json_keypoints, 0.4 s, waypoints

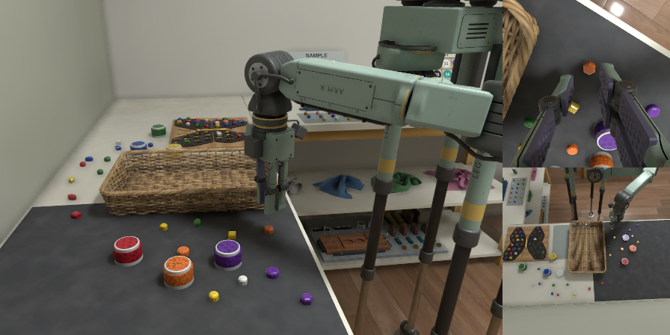R 564 31 75, -1 0 -100, -20 98 0, 28. Base. Camera 868 635 437, -37 -84 -40, -92 40 0
{"arm": {"points": [565.1, 30.9, 195.0, 569.3, 7.1, 75.0, 559.4, 54.4, 75.0]}, "base": [0.0, 0.0, 0.000]}

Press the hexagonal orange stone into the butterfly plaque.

{"arm": {"points": [565.3, 34.0, 171.0, 570.6, 11.2, 50.8, 559.5, 58.3, 51.2]}}
